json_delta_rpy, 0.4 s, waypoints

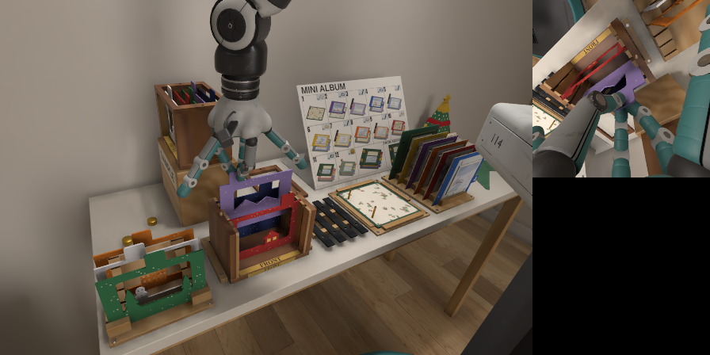R 542 -88 196, 2 -3 -100, 61 -79 4, 2, tips 0 -5 146, 113 -37 129, 6 9 147, -7 9 147, -113 -37 129. Camera 422 385 486, 12 -85 -52, -98 -17 5

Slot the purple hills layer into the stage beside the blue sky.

{"arm": {"position": {"x": 0.0, "y": 0.0, "z": -50.0}, "rotation": {"roll": 1.0, "pitch": 0.3, "yaw": 0.0}, "grip": 0.00, "thumb": {"thumb_x": 0.0, "thumb_y": 8.4, "thumb_z": -5.5}, "index": {"index_x": 0.3, "index_y": -0.2, "index_z": -0.2}, "middle": {"middle_x": -4.2, "middle_y": -6.2, "middle_z": -4.1}, "ring": {"ring_x": 5.0, "ring_y": -7.0, "ring_z": -4.4}, "little": {"little_x": -0.3, "little_y": -0.2, "little_z": -0.2}}}
